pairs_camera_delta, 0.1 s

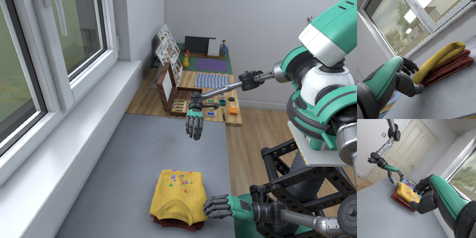R 80 77 1047, -11 98 -18, 2 -18 -98, 28, tips 15 26 124, 21 68 125, 4 69 125, -13 69 121, -28 71 109. L 116 322 838, -81 45 36, 58 70 42, 45, tips 15 -17 124, 21 -77 125, 4 -77 125, -13 -78 121, -28 -79 109. Base. Camera 783, 4 -83 -56

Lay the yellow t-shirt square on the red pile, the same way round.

R: position x=+0 y=+0 z=+0 grip=-1 thumb thumb_x=+0 thumb_y=-1 thumb_z=+0 index index_x=+0 index_y=+0 index_z=+0 middle middle_x=+0 middle_y=+0 middle_z=+0 ring ring_x=+0 ring_y=+0 ring_z=+0 little little_x=+0 little_y=+0 little_z=+0 | L: position x=-9 y=+1 z=+2 rotation rx=+0.4 ry=-2.0 rz=+1.3 grip=+1 thumb thumb_x=+0 thumb_y=+0 thumb_z=+0 index index_x=+0 index_y=+0 index_z=+0 middle middle_x=+0 middle_y=+0 middle_z=+0 little little_x=+0 little_y=+0 little_z=+0 | base forward=+0 left=+0 turn_left=+0.0
